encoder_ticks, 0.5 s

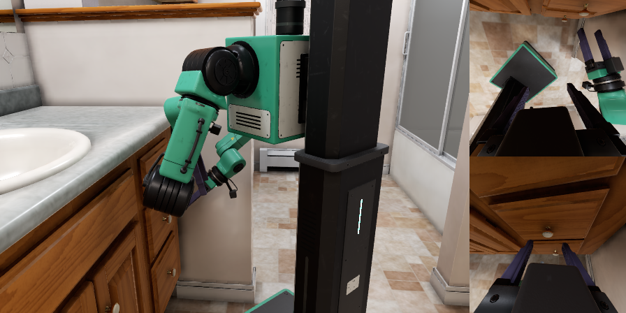R joints 66 20 -116 71 -142 4 -120, 456 64 115, 39 64 -67, 68 -69 -26, 60. L joints -4 29 -31 144 40 -113 109, 283 94 260, -7 -24 -97, 80 -60 9, 80. Torso joints 612. Camera -511 600 638, 75 -59 -30, -62 -78 -2
2800,2279,723,2859,434,2088,681,60,2003,2376,1699,3688,2499,758,3288,80,612

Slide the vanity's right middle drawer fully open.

2785,2191,689,2741,440,2049,713,52,2002,2377,1699,3686,2498,762,3286,80,613
